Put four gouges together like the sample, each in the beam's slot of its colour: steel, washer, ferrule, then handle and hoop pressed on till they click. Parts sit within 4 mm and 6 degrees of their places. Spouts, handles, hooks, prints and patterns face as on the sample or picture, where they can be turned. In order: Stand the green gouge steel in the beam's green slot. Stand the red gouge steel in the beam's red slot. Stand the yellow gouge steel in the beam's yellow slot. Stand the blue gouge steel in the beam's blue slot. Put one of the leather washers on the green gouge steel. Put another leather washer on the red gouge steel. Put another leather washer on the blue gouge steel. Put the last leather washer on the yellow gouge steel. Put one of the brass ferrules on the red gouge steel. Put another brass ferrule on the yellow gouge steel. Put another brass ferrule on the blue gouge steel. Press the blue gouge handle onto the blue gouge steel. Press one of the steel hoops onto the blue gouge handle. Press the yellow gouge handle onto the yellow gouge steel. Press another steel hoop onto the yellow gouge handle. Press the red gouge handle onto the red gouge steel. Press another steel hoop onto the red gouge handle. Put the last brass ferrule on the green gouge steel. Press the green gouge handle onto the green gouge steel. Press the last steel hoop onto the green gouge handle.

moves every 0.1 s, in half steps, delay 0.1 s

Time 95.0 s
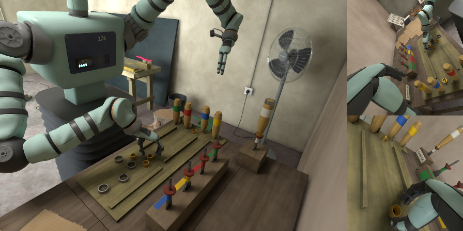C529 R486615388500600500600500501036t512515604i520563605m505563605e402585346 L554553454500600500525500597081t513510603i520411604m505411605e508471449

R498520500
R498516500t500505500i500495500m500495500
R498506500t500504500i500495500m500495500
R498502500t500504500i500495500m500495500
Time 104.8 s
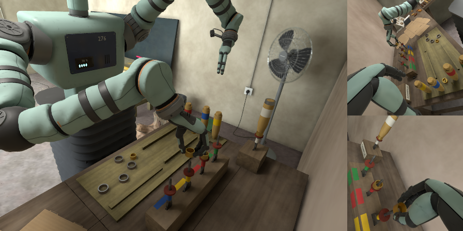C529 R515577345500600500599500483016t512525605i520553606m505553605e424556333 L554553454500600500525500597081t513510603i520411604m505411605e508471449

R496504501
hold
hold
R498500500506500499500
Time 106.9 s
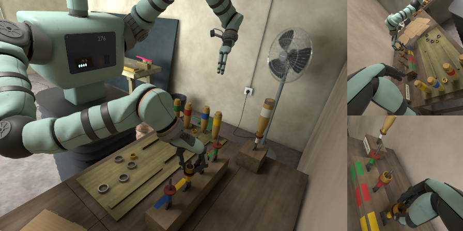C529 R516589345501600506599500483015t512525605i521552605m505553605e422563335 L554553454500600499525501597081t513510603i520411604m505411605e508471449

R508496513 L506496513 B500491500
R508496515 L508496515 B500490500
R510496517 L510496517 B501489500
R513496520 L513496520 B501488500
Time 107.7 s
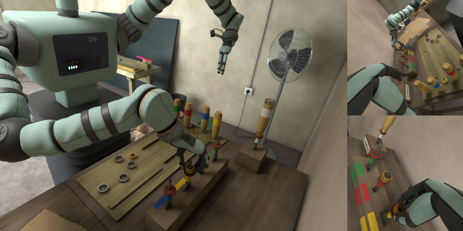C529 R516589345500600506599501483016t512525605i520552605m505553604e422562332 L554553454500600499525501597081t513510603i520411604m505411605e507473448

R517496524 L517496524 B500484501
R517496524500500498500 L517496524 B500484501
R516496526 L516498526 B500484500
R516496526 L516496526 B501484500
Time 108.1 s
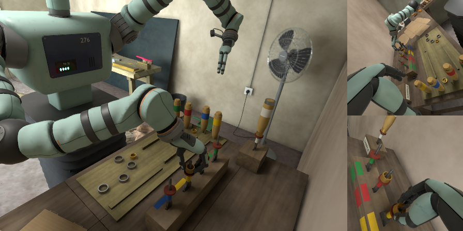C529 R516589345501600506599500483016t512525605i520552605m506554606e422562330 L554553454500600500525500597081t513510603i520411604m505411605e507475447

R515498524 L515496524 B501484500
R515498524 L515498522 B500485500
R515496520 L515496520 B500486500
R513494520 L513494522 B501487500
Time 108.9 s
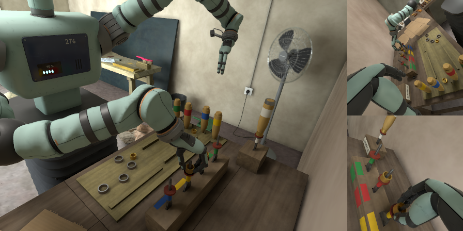C529 R516589345501600506599500484016t512525605i520552605m506554606e422560327 L554553454500600500525501597081t513510603i520411604m505411605e505479445

R506494511t503512496m499496498 L504496512 B500494500
R503496506 L503496508 B500496500
R501496504 B500497500
hold
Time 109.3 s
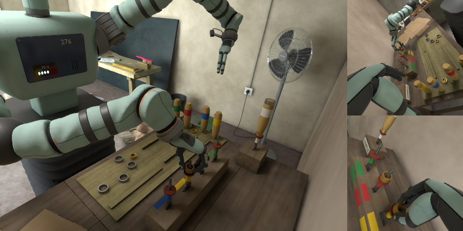C529 R516589345501600506599500483015t513525604i520552605m505553605e422559327 L554553454500600500525500597081t513510603i520411604m505411605e504480445

L496496501
hold
hold
hold
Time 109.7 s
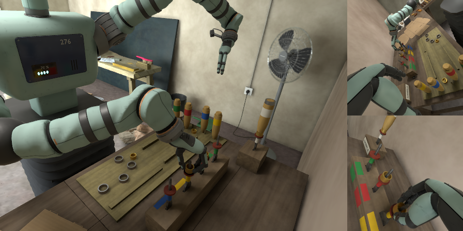C529 R516589345501600506599500484015t513525604i520552605m505553605e422559326 L554553454500600500525500597081t513510603i520411604m505411605e504480445

hold
R496498499t501509498i499494498m500498499
Rt500503500i499498500m500499500
R496496499t500499500i500501500m500501500
R496490499t500499500i500501500
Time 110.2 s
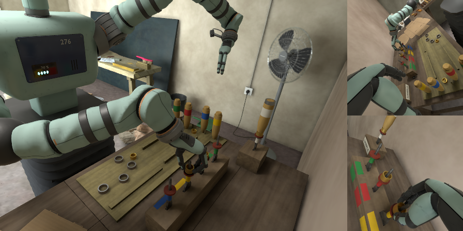C529 R516589345501600506599500484016t513524605i520553606m505553605e422559326 L554553454500600500525500597081t513510603i520411604m505411605e504480445

R496470499t500499500i500502500m500502500
R494450501t500498500i500502500m500503500
R485426510t500494500i500507500m500506500
R473412524498496500500t500493500i500509500m500508500
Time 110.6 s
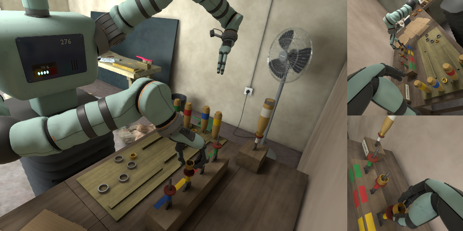C529 R515582345501600506599500483022t512522605i520555606m505556605e423555325 L554553454500600500525500597081t513510603i520411604m505411605e504480445

R446440550498492500500
R421480573496490501500
R413518583496490501500
R415542583498490502500
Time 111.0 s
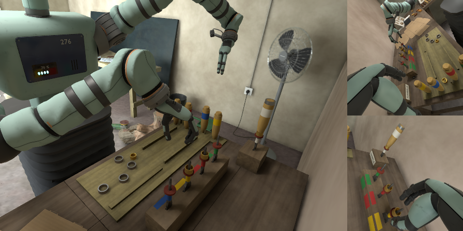C529 R505572354501600504599499488035t512516605i520564606m505563605e421556323 L554553454500600500525500597081t513510603i520411604m505411605e504480445

R416558580498492502500
R420566578498492502500
R423574573498492502500
R427580569498492502500
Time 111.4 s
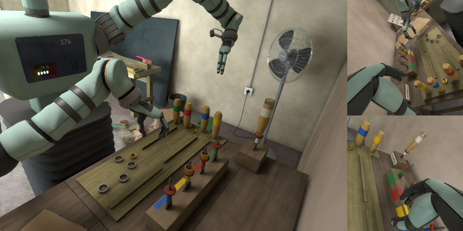C529 R487584372501600501600499495036t512515605i520564606m505563605e414568324 L554553454500600500525500597081t513510603i520411604m505411605e504480445

R434584562500492500500
R445586554500494500500
R459578538500496502500
R473568524
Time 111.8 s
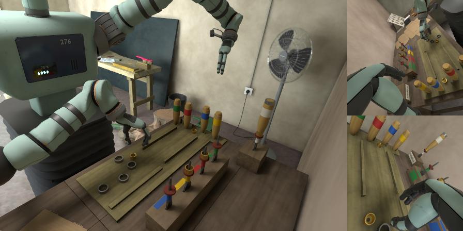C529 R474602385501600500600499500036t512515605i520564606m505563605e405580329 L553553454500600500525500597081t513510603i520411604m505411605e504480445

R486550512500498500500
R494532503
R498514498
R498502500
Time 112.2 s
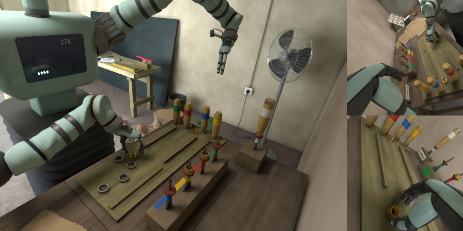C529 R470615388500600500600500501036t512515605i520564606m505563605e400584331 L554553454500600500525500597081t513510603i520411604m505411605e504480445

hold
hold
hold
L503498510512504496500
L521502533539512487500
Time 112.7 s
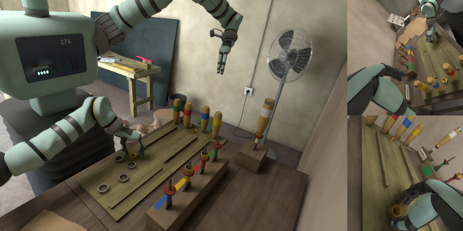C529 R470615389500600500600500501036t512515605i520564606m505563605e400584331 L554553454500600500525500597081t513510603i520411604m505411605e504480445

L548496558573522474500
L576472564602538464500
L603436540621554457500e492576382
L618404490625566454500e483594377
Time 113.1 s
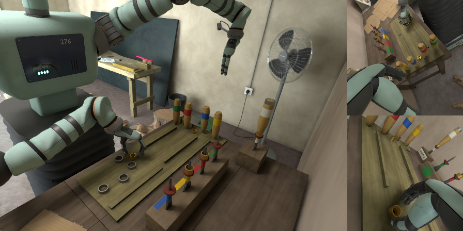C529 R470615389500600500600500501036t512515605i520564606m505563605e400584331 L565551467520587545537450579081t513510603i520411604m505411605e504487432

L613396428615572458500e470598389
R496498501 L592412388596568464500e467592410
L559440389567552475500e469572438
L529470429537530487500
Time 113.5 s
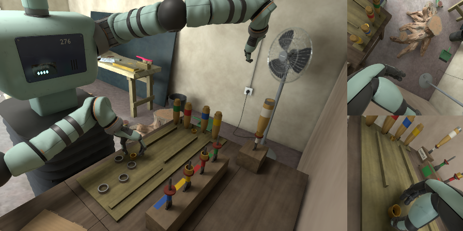C529 R470615388500600500600500501036t512515605i520564606m505563605e400584331 L590530457569520570533406495081t513510603i520411604m505411605e499506409

L508488473513512494500
hold
hold
hold
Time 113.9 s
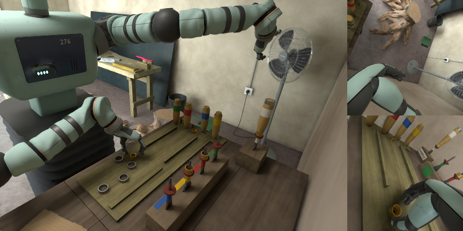C529 R470615389500600500600500501036t512515605i520564606m505563605e400584331 L595526447579505562526406476081t513510603i520411604m505411605e497511405

hold
hold
L494496499
hold
hold
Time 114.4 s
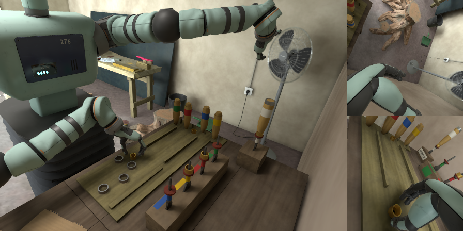C529 R470615389500600500600500501036t512515605i520564606m505563605e400584331 L595526447579505562525406475081t513510603i520411604m505411605e496511405

hold
hold
L501494508504502499500
L511490519510506499500
L521486531516512496500
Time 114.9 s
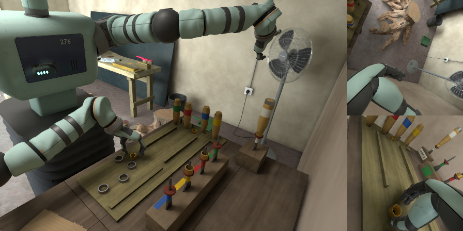C529 R470615389500600500600500501036t512515605i520564606m505563605e400584331 L596525448579504561525407473081t513510603i520411604m505411605e497511405

L532482544523518495500e516508516
L540478553531522494500e521508521
L544476558537526493500e524512525
L547472560543530492500e526514529
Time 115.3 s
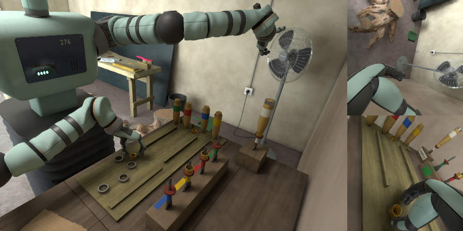C529 R470615389500600500600500501036t512515605i520564606m505563605e400585331 L603522456586492551518412456081t513510603i520411604m505411605e500512408

L547470562552532493500e527518533
L544470558556536494500
L539474551558540496500
L530478544562540495500
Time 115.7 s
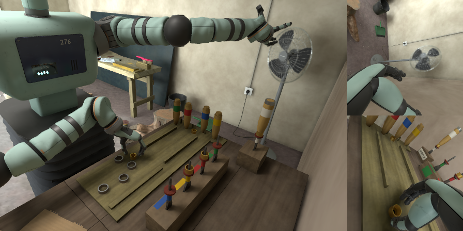C529 R470615389500600500600500501036t512515605i520564606m505563605e400585331 L614516469594475523501434425081t513510603i520411604m505411605e505515415

L521486537564540495500
L512494529562542497500
L503502520561542500500e522516545
L492510513561538502500e520516544
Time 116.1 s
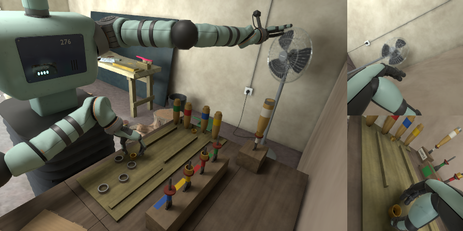C529 R470615389500600500600500501036t512515605i520564606m505563605e400585331 L620514475594472481474474407081t513510603i520411604m505411605e510518424

L483518510557536500500e518514544
L479524507551534501500e516516542
L475526506545532502500e513514539
L472526504539528503500e511510533
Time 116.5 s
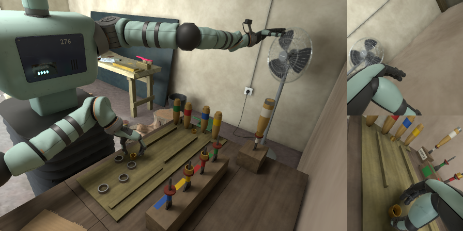C529 R470615389500600500600500501036t512515605i520564606m505563605e400584331 L618519477585489448449512415081t513510603i520411604m505411605e514521432

L474524504533522504500e508508527
L476518503525518503500e505508522
L482510502516512502500e504506516
L490504501508506501500
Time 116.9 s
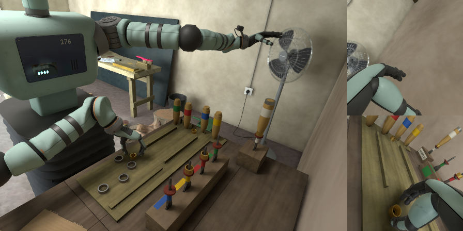C529 R470615389500600500600500501036t512515605i520564606m505563605e400584331 L613525477574506434435530430081t513510603i520411604m505411605e516523438

L494498499
hold
hold
hold
Le500538500
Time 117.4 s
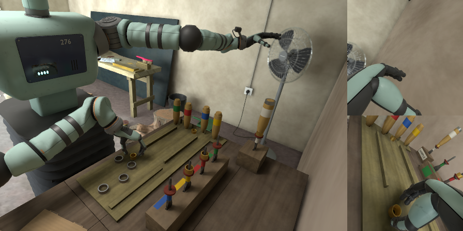C529 R470615389500600500600500501036t512515605i520564606m505563605e400585331 L612526477573509432433532433081t513510603i520411604m505411605e516523439

L496496503e496580501
Le491602509
Le487606524
Le483602537
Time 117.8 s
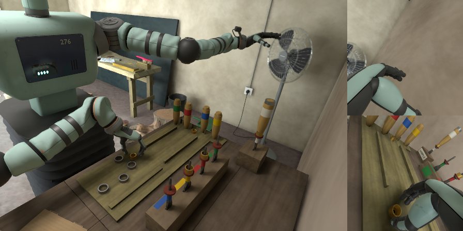C529 R470615389500600500600500501036t512515605i520564606m505563605e400585331 L612526478573509432433532433081t513510603i520411604m505411605e515536439

L496494499e479594551
Le477586566
Le474574578
Le474560586
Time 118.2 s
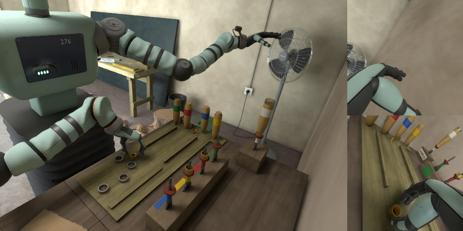C529 R470615389500600500600500501036t512515605i520564606m505563605e400584331 L612526477573509432433532433081t513510603i520411604m505411605e511556450

L496498499e476540578
Le488520542
hold
hold
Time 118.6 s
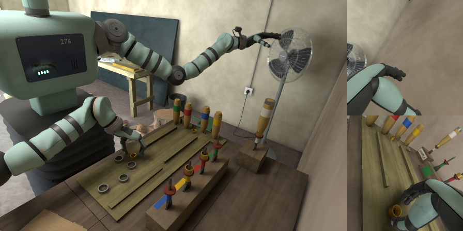C529 R470615389500600500600500501036t512515605i520564606m505563605e400585331 L612526477573509432433532433081t513510603i520411604m505411605e506566464

hold
L490488497508502497500t500499500i500504501m500502500
L481482495517502494500t500493501i500510501m500507500
L466488485533504491500t500488501i500514501m500512500
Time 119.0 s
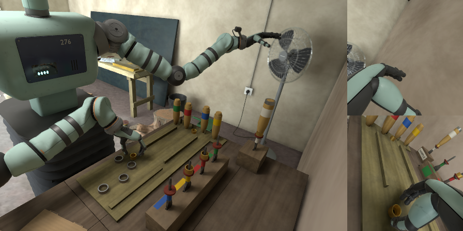C529 R470615389500600500600500501036t512515605i520564606m505563605e400585331 L611526477572510432433534434081t513510603i520412605m505411605e506566464

L448500471547508489500t500485501i500512500m500512500
L434512461555514490500t500487500i500511500m500512500
L424520458557520492500t500488500i500511500m500512500
L419528455558522498500t500494500i500504500m500511500
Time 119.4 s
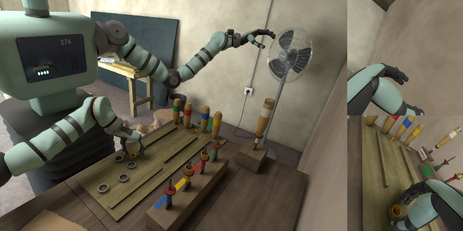C529 R470615389500600500600500501036t512515605i520564606m505563605e400585331 L601527471570527434433557453057t513495605i520428605m505425605e500573470

L416534451559524504500t500495500i500505500m500505500e459526552
L414540449560528508500t500496500m500504500e463516556
L414544449558530512500m500501500e466506561
L414548447555528519500t500499500m500502500e470496563
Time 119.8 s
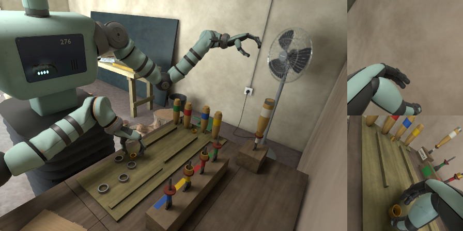C529 R470615389500600500600500501036t512515605i520564606m505563605e400585331 L581537459556560443426567499039t513487605i520435606m505435605e489580485

L412554446556528523500t500497500i500502500m500502500e476486562
L412560446554528527500t500499500i500500499m500501500e484478559
L414566447551528529500
L418574449549526532500i500499500
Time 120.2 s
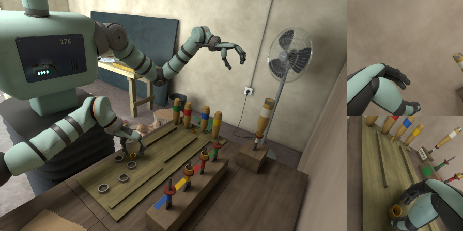C529 R470615389500600500600500501036t512515605i520564606m505563605e400584331 L565549450537585461420550534036t513485605i520437605m505436605e485578494

L422580450547524534500
L431586455541520533500e511470521
L442588464534516530500e509486505
L458580474523510519500e497508494
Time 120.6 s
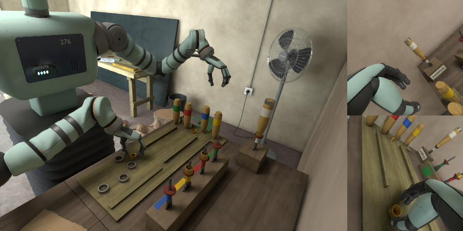C529 R470615389500600500600500501036t512515605i520564606m505563605e400585331 L546571439508599492421511560037t513485605i520436605m505436605e485570502

L474568485509504509500e483526490
L487550494503502504500e481528491
L494532499e485520492
L496514501e491510493
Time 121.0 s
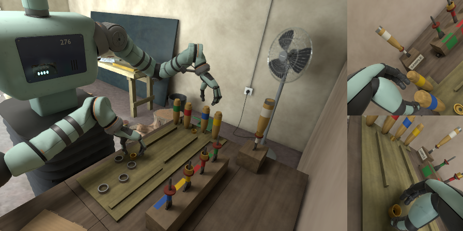C529 R470615389500600500600500501036t512515605i520564606m505563605e400585331 L542584436501600500423501563037t513485605i520436605m505436605e482575501

hold
L498496498
hold
hold
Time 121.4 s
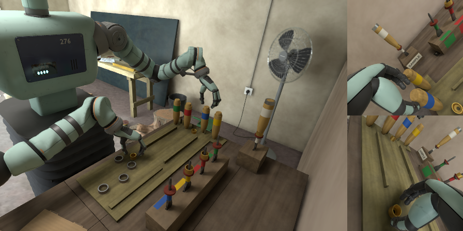C529 R470615389500600500600500501036t512515605i520564606m505563605e400584331 L541586436501600500423501563037t513485605i520436605m505436605e481576501

hold
R496496499 L496496499
R493496495 L493496495 B500502500
R491498491 L491496491 B500506500
R488498489 L488496489 B500508500
R488498486 L486498488 B500510500
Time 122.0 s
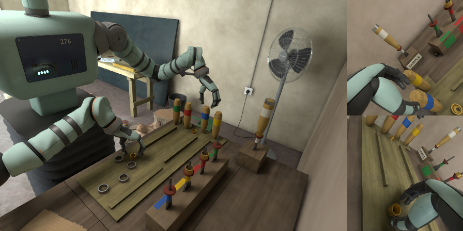C529 R470615388501600500600499501036t512515605i520564606m505563605e400584331 L541586436501600500423501563037t513485605i520436605m505436605e482576501

R483498482e487494480 L483498482 B500512500
R481496478 L481496478 B500514500
R481496478 L479496479 B499514500
R479498479 L479496479 B499515500
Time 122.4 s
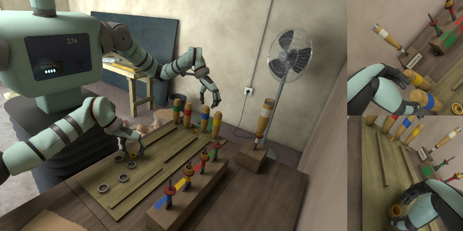C529 R470615388501600500600499501036t512515605i520564606m505563605e399583331 L542586436501600500423501563037t513485605i520436605m505436605e487576505

R479498479 L479496479 B500515500
R481496478 L481496478e506506485 B500514500
R483498480 L483498480e506506485 B500512500
R484498484 L483496482e505504491 B500510500
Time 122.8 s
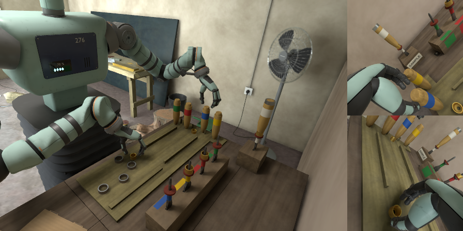C529 R470615389501600500600499501036t512515605i520564606m505563605e399583332 L542586437501600500423501563037t513485605i520436605m505436605e491577507

R488498486 L486494488e505500493 B500508500
R491496491 L491494491e503500494 B500506500
R494496497 L493496495
R496498499
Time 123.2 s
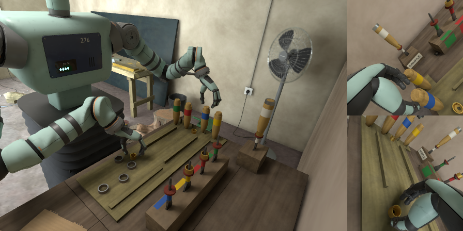C529 R470615389501600500600499501036t512515605i520564606m505563605e398582332 L542586436501600500423501563037t513485605i520436605m505436605e494577509

hold
hold
hold
hold
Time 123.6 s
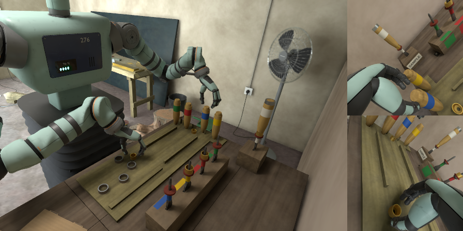C529 R470615388501600500600499501036t512515605i520564606m505563605e398582332 L541586436501600500423501563037t513485605i520436605m505436605e494578509

Le507486509
Le516460530
Le522442539
Le524434539
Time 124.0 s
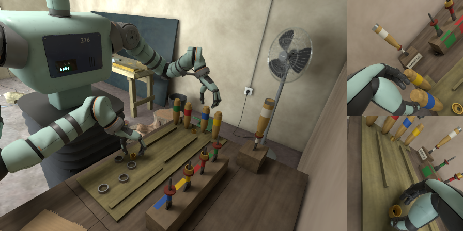C529 R470615389500600500600500501036t512515605i520564606m505563605e398582332 L542586436501600500423501563037t513485605i520436605m505436605e495574512

Le523432533
Le515454520
hold
hold
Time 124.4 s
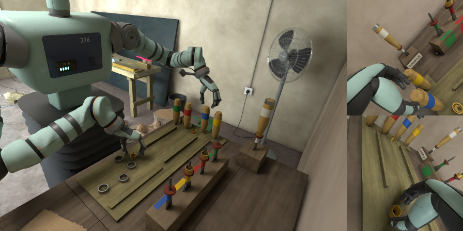C529 R470615389501600500600499501036t512515605i520564606m505563605e398582332 L542586436501600500423501563037t513485605i520436605m505436605e500561519

hold
R498508500t500507500i500493500m500495500
R496518501
R496516501i499493500m500495500
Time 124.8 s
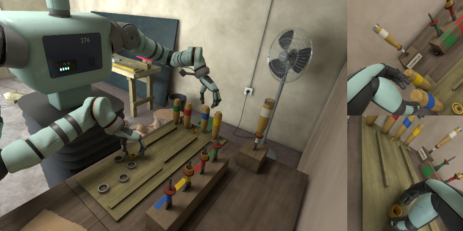C529 R470617389500600500600500501030t512518605i521561606m505561605e397583333 L542586436501600500423501563037t513485605i520436605m505436605e500560519

R498508498t500506500i499493500m500495500
Ri500493500m500495500
Rt500505500i500493499m500495500
R498498500t501499499i500498499m500495500
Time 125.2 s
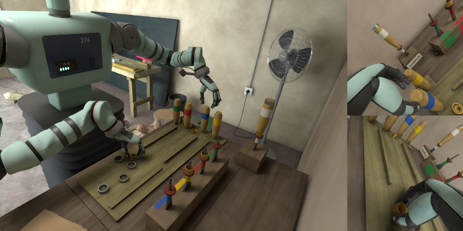C529 R470619389500600500600500501019t512523605i520554606m505555605e397583333 L542586436501600500423501563037t513485605i520436605m505436605e500560519

Rm500495500
Rt501507498i499495499m500499499
Rt501513498i499493499m500499499
R498494500t500513498i499494499 L496498499t500497500i500503500m500503500
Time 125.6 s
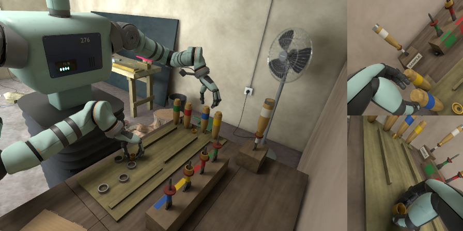C529 R470619389500600500600500501018t513522604i520552606m505553605e397583333 L542586436501600500423501563037t513485605i520436605m505436605e500560519

R498478500m500498499 L494508499t500495500i500505500m500505500
R498458498t501510498i499493498m500496499 L492516499t500495500i500505500m500505500
R504432487m500496498 L494514501t500495500i500505500m500505500
R513412474e531462476 L496506501t500496500i500505500m500505500
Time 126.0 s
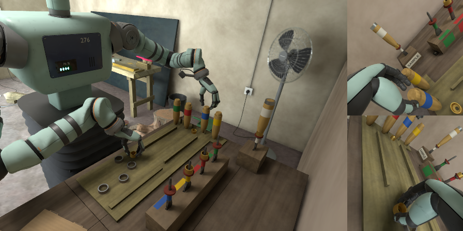C529 R470613388501600500600499501016t511524605i521552606m505554606e399581331 L541589436501600500423501563027t513481605i520441605m505441605e498562519

R524408452t503510497e531446463 Lt500495500i500505500m500505500
R533414435t503512497 L498498498t500495500i500505500m500505500
R540422422t503513496i498492497m500495498 Lt500498500i500505500m500505500
R545430415 Lt500497499i500502499m500502499
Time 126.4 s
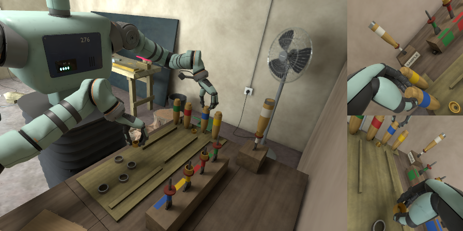C529 R477594376500600500600500501016t511525605i521552606m505554605e404569322 L541590436501600499423501563019t513478605i520446606m505446606e498563519

R546440409 Lt501490497i499504498m500503498
R550446406 Lt501483495i499506498m500505497
R551452404 Lt501483495i499507498m500507497
R551458402 Li499508498
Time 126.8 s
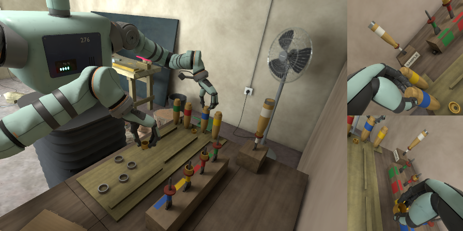C529 R487583359500600500600500501016t511525605i520552606m506553605e405560317 L541590436501600500423501563017t513476604i520446605m505447605e498563519

R547468405e513476494
R546476411e518484501 Lm499508497
R540488424498500500500 Lt502484495
R530498441
